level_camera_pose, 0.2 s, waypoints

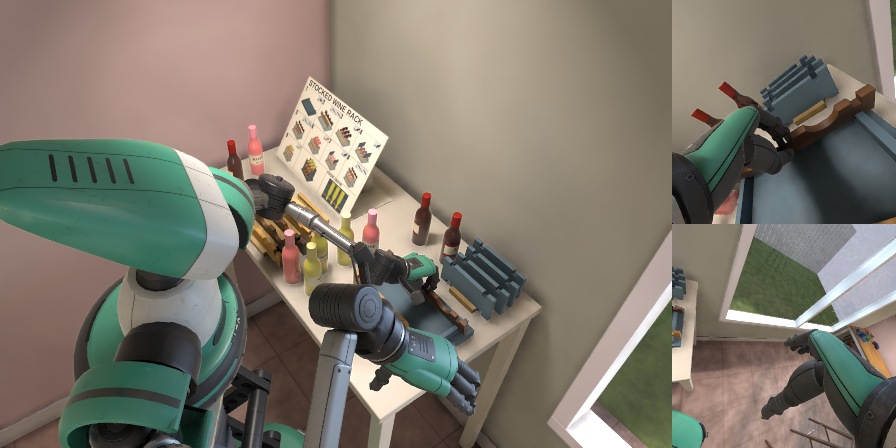R 118 656 355, 0 100 0, 100 0 -3, 96, tips 15 -12 123, 21 106 124, 4 106 125, -13 107 122, -28 104 102. L 227 1033 818, 19 97 12, -79 23 -57, 6, tips 15 -37 123, 24 -57 125, 6 -58 125, -10 -41 59, -20 -38 54. Base. Camera 1093, 0 70 71, 100 -1 0
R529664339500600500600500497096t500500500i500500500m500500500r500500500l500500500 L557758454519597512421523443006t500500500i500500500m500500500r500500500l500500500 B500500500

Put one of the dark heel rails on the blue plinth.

L557759454513599507420515442000t502477490i497512495m499511494r500500499l501500500
